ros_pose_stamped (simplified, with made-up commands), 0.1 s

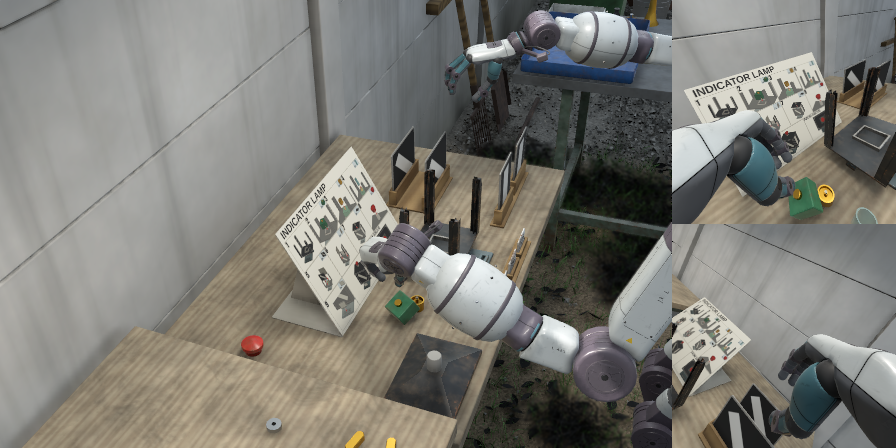R 693 -355 1097, 39 18 -90, 82 38 43, 53, tips 22 22 153, 33 94 155, 9 95 154. L 688 233 899, -8 -35 -93, -94 34 -5, 23, tips 21 -36 153, 33 -80 155, 9 -80 154. Base. Camera 170 1526 2029, 37 -73 -57, -91 -41 -6
right_pose: {position: {x: 0.6926, y: -0.3546, z: 1.0968}, orientation: {x: 0.527, y: 0.821, z: 0.186, w: 0.115}}
right_gripper: {position: 0.0525}
right_thumb: {thumb_x: 0.0216, thumb_y: 0.0216, thumb_z: 0.1530}
right_index: {index_x: 0.0332, index_y: 0.0943, index_z: 0.1550}
right_middle: {middle_x: 0.0090, middle_y: 0.0947, middle_z: 0.1542}
left_pose: {position: {x: 0.6881, y: 0.2327, z: 0.8992}, orientation: {x: 0.560, y: -0.808, z: 0.124, w: 0.135}}
left_gripper: {position: 0.0231}
left_thumb: {thumb_x: 0.0211, thumb_y: -0.0362, thumb_z: 0.1531}
left_index: {index_x: 0.0335, index_y: -0.0795, index_z: 0.1547}
left_middle: {middle_x: 0.0090, middle_y: -0.0799, middle_z: 0.1544}
base: {forward: 0.0000, left: 0.0000, turn_left: 0.000}

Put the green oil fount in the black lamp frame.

right_pose: {position: {x: 0.6927, y: -0.3547, z: 1.0967}, orientation: {x: 0.527, y: 0.821, z: 0.186, w: 0.115}}
right_gripper: {position: 0.0529}
right_thumb: {thumb_x: 0.0218, thumb_y: 0.0212, thumb_z: 0.1531}
right_index: {index_x: 0.0332, index_y: 0.0945, index_z: 0.1550}
right_middle: {middle_x: 0.0089, middle_y: 0.0943, middle_z: 0.1543}
left_pose: {position: {x: 0.6862, y: 0.2390, z: 0.8786}, orientation: {x: 0.522, y: -0.825, z: 0.135, w: 0.167}}
left_gripper: {position: 0.0265}
left_thumb: {thumb_x: 0.0211, thumb_y: -0.0336, thumb_z: 0.1531}
left_index: {index_x: 0.0335, index_y: -0.0814, index_z: 0.1547}
left_middle: {middle_x: 0.0089, middle_y: -0.0818, middle_z: 0.1544}
